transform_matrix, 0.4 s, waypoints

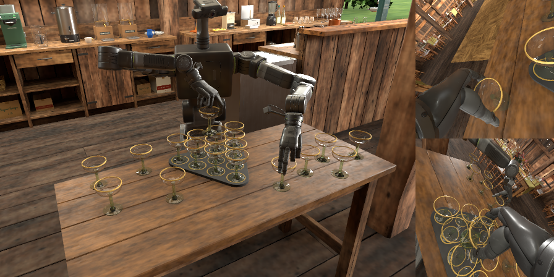R 380 -5 964, 1 -1 -100, 51 86 0, 78, tips 15 2 124, 24 94 125, 7 94 125, -10 43 56, -22 42 51. L 650 244 846, 0 0 -100, -91 42 0, 96, tips 15 13 123, 23 -102 126, 6 -106 126, -10 -41 66, -21 -39 59. Base. Camera 1598 -119 1423, -90 8 -43, 9 100 -2
right matrix: -0.860 0.509 0.014 0.380 0.509 0.860 -0.005 -0.005 -0.014 0.003 -1.000 0.964; gripper: 0.078; thumb: 0.015 0.002 0.124; index: 0.024 0.094 0.125; middle: 0.007 0.094 0.125; ring: -0.010 0.043 0.056; little: -0.022 0.042 0.051
left matrix: -0.416 -0.909 -0.001 0.650 -0.909 0.416 0.002 0.244 -0.002 0.002 -1.000 0.846; gripper: 0.096; thumb: 0.015 0.013 0.123; index: 0.023 -0.102 0.126; middle: 0.006 -0.106 0.126; ring: -0.010 -0.041 0.066; little: -0.021 -0.039 0.059
base: 0.000 0.000 0.000

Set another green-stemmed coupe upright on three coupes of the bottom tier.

right matrix: -0.860 0.510 0.014 0.379 0.510 0.860 -0.005 -0.005 -0.015 0.003 -1.000 0.961; gripper: 0.063; thumb: 0.016 0.027 0.124; index: 0.022 0.077 0.125; middle: 0.006 0.084 0.125
left matrix: -0.415 -0.910 -0.001 0.649 -0.910 0.415 0.003 0.245 -0.003 0.002 -1.000 0.842; thumb: 0.015 0.011 0.124; index: 0.024 -0.107 0.123; middle: 0.006 -0.105 0.125
